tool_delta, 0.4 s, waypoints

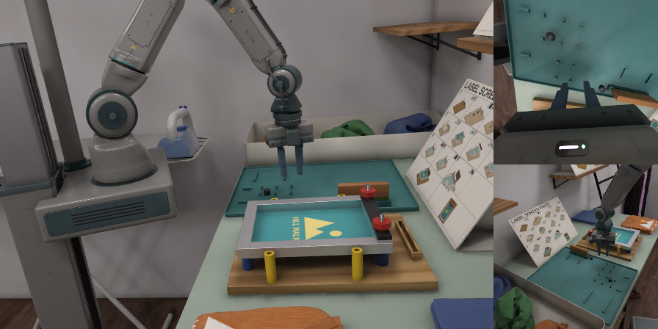R 76 358 989, 0 100 0, 99 0 17, 30. Base. Camera 1256, -3 32 95, 99 10 0

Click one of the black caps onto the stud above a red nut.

R557470516500500419500 B500500500
